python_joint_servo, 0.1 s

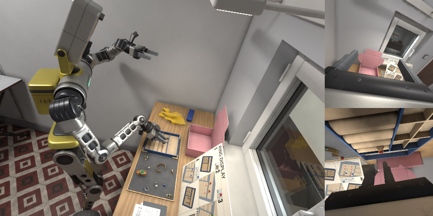R joints 16 2 -38 94 -33 -76 54, 522 -102 84, 75 -27 -61, 29 95 -7, 22. L joints 63 64 -31 138 52 -53 -127, 448 148 531, 85 -52 -7, -51 -85 14, 110. Torso joints 467. Base. Camera 253 -822 903, 24 77 -60, 97 -21 12
right.servo_j([0.273, 0.042, -0.661, 1.637, -0.577, -1.332, 0.942])
right.gripper.move(0.022)
left.servo_j([1.097, 1.114, -0.547, 2.406, 0.915, -0.922, -2.214])
left.gripper.move(0.110)
torso.move(0.467)
base.move(0.000, 0.000, 0.000)

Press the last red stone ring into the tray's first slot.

right.servo_j([0.349, 0.144, -0.625, 1.695, -0.287, -1.437, 0.631])
right.gripper.move(0.025)
left.servo_j([1.098, 1.114, -0.547, 2.406, 0.916, -0.923, -2.214])
